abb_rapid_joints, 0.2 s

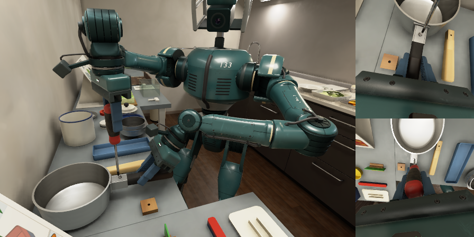R joints 102 12 -80 58 94 -107 -109, 556 -79 1079, -1 0 -100, -40 -92 1, 29. L joints 76 26 -86 103 -129 57 42, 517 -38 908, 49 -46 -74, -68 -73 1, 27. Torso joints 355. Base. Camera 859 244 1280, -82 -41 -40, -47 88 3
T_ROB_R: MoveAbsJ [101.9,12.4,-79.7,58.1,93.6,-107.4,-109.2], vmax, fine, tool0;
T_ROB_R: g_MoveTo 29.1;
T_ROB_L: MoveAbsJ [75.7,25.7,-85.5,103.4,-129.2,57.3,41.9], vmax, fine, tool0;
T_ROB_L: g_MoveTo 27.2;
Set_torso [355.1];
Set_base [0.0,0.0,0.0];

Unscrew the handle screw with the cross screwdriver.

T_ROB_R: MoveAbsJ [101.1,12.8,-79.3,59.1,93.2,-106.9,-116.3], vmax, fine, tool0;
T_ROB_R: g_MoveTo 1.2;
T_ROB_L: MoveAbsJ [75.7,25.8,-85.5,103.4,-129.4,57.1,41.9], vmax, fine, tool0;
T_ROB_L: g_MoveTo 0.0;
